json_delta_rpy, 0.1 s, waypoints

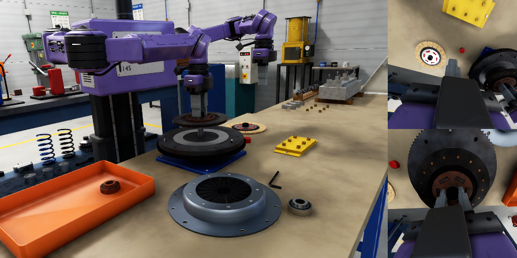R 369 54 158, 0 0 -100, 27 -96 0, 29. L 408 344 223, 0 0 -100, 27 -96 0, 0. Base. Camera 1027 -559 361, -72 64 -28, 67 74 -5

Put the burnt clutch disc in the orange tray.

{"right": {"position": {"x": 1.5, "y": -57.4, "z": 38.1}, "rotation": {"roll": 0.1, "pitch": -0.4, "yaw": 0.2}, "grip": 0.00}, "left": {"position": {"x": 0.2, "y": -0.7, "z": -0.6}, "rotation": {"roll": -0.3, "pitch": -0.5, "yaw": -0.6}}, "base": {"forward": 0.2, "left": 0.0, "turn_left": 0.0}}
